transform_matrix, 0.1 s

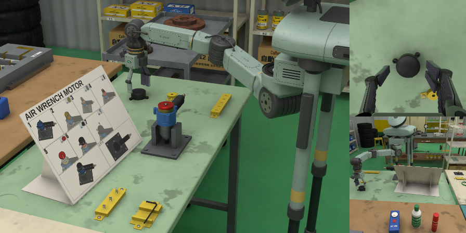R 880 -159 50, 0 0 -100, -17 -99 0, 84. Base. Camera -219 1513 905, 43 -78 -45, -88 -48 -1
matrix: 0.985 -0.170 0.001 0.880 -0.170 -0.985 -0.002 -0.159 0.002 0.002 -1.000 0.050; gripper: 0.084
base: 0.000 0.000 0.000

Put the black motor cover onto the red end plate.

matrix: 0.984 -0.179 0.002 0.880 -0.179 -0.984 -0.001 -0.159 0.002 0.001 -1.000 0.034
